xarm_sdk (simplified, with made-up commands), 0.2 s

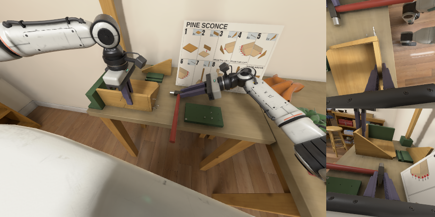R 555 69 23, -13 86 -50, 99 16 1, 20. L 396 270 57, 0 1 -100, -99 -16 -1, 10. Base. Head 20 52. Camera 141 25 414, 58 21 -79, 34 -94 0
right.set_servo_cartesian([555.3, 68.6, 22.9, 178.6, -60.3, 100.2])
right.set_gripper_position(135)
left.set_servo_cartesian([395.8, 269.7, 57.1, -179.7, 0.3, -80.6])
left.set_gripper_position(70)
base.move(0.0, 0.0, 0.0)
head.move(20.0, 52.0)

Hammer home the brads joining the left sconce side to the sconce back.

right.set_servo_cartesian([555.1, 69.2, 36.6, 179.7, -60.2, 99.2])
right.set_gripper_position(0)
left.set_servo_cartesian([394.9, 271.7, 55.2, -179.8, 0.1, -80.7])
left.set_gripper_position(0)
base.move(0.0, -0.1, 0.0)
head.move(19.9, 52.0)
